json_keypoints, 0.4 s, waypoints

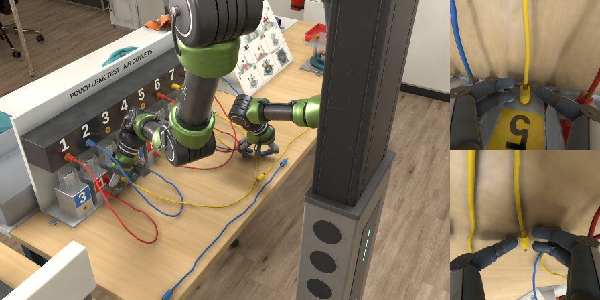R 295 -314 4, 26 -20 -94, 86 50 13, 20, tips 0 -19 129, 12 18 131, -12 18 130. L 559 35 24, 26 -16 -95, 7 99 -14, 28, tips 0 23 130, 12 -22 131, -12 -22 131. Base. Camera -337 838 971, 45 -68 -58, -85 -53 -2
{"right": {"points": [263.4, -289.6, 117.6, 277.9, -323.5, 1.7, 312.3, -303.6, 7.1], "thumb": [0.0, -19.3, 129.1], "index": [11.5, 18.2, 130.8], "middle": [-11.5, 17.7, 130.4]}, "left": {"points": [528.0, 54.0, 138.2, 560.7, 59.1, 20.4, 557.2, 11.6, 27.2], "thumb": [0.0, 23.1, 129.9], "index": [11.5, -22.5, 130.6], "middle": [-11.5, -21.9, 130.8]}, "base": [0.0, 0.0, 0.000]}

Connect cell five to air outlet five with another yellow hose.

{"right": {"points": [263.3, -289.7, 113.6, 283.3, -320.3, -1.5, 306.9, -306.7, 2.3], "thumb": [0.0, -13.1, 129.5], "index": [11.5, 10.6, 130.8], "middle": [-11.5, 10.2, 130.4]}, "left": {"points": [527.6, 54.7, 138.1, 561.4, 59.5, 20.5, 558.0, 12.0, 27.5], "thumb": [0.0, 23.0, 130.0], "index": [11.5, -22.9, 131.0], "middle": [-11.5, -21.8, 130.9]}, "base": [0.1, 0.0, 0.000]}
